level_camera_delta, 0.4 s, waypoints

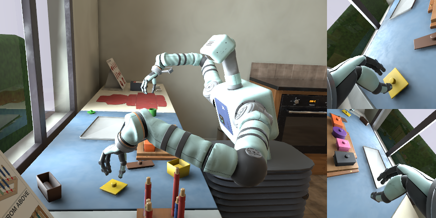R -68 275 1372, 0 100 -1, -83 -1 -56, 32, tips 13 17 105, 20 61 106, 6 62 105. L -132 391 673, 0 100 -1, 89 0 -45, 32, tips 13 -17 104, 20 -62 105, 5 -62 105. Base. Camera 1247, 1 26 97, 100 -5 0

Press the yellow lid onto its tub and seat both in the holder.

R500501499500500500501t500500500i500500500m500500500 L499509500500500500498t500499500i500501500m500501500 B500500500
